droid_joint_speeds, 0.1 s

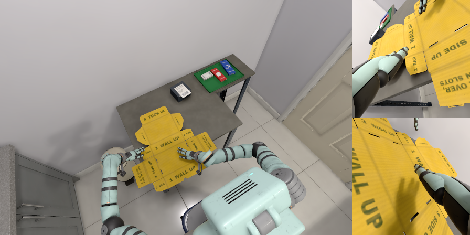R joints 41 35 -57 119 40 -90 80, 429 -37 814, 8 3 -100, 91 40 9, 25, tips 47 87 62, 23 120 82, 4 129 85. L joints 50 49 -30 75 109 -85 -26, 574 262 860, 2 6 -100, -38 93 5, 24, tips 47 -87 62, 22 -120 81, 3 -127 88. Torso joints 237. Base. Camera 132 133 1852, 49 -20 -85, -48 -88 -7

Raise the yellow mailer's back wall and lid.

[-0.20, -0.11, -0.15, -0.35, -0.67, 0.53, -0.03, 0.69, 0.000, 0.000, 0.000, 0.000, 0.000, 0.000, 0.000, 0.000, 0.000, -0.33, -0.47, 0.43, -0.67, -0.22, 0.99, -0.64, 0.70, 0.000, 0.000, 0.000, 0.000, 0.000, 0.000, 0.000, 0.000, 0.000, 0.000, 0.000, 0.000, 0.00]
